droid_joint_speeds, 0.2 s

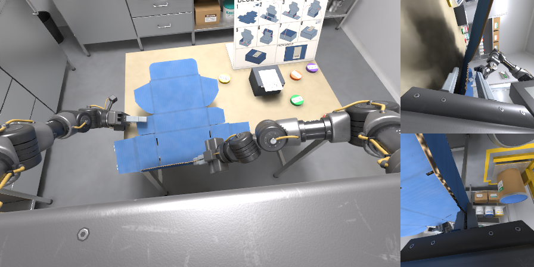R joints 47 34 -100 111 -19 -26 34, 348 -18 892, 11 68 -72, -98 -6 -21, 3. L joints 49 28 -96 41 -6 78 -75, 524 168 921, -10 -99 -7, -43 -2 90, 40. Torso joints 904. Base. Head -6 63. Camera 112 -6 1579, 45 -4 -89, -10 -100 0

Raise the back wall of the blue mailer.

[0.00, 0.00, 0.00, 0.00, 0.00, 0.00, 0.00, 1.00, -0.02, -0.07, 0.03, 0.23, 0.01, -0.29, 0.01, 1.00, 0.000, 0.000, 0.000, 0.00, 0.00, 0.00]
